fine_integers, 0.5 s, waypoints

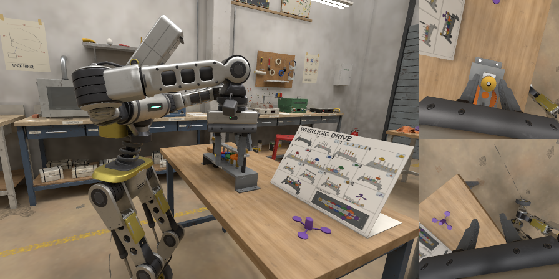R 500 -321 245, 0 0 -100, -93 -37 0, 43. L 487 85 171, 20 -23 -95, -75 -66 0, 40. Base. Camera 592 -812 407, -27 94 -22, 96 29 2
49967,-32147,24549,25953,-17669,67,4309,48737,8525,17129,27242,-12265,4210,3960,0,0,0

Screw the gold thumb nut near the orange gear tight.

49959,-32153,24548,25954,-17670,63,4309,48843,8522,17137,28652,-12904,-21,3960,-1,0,3
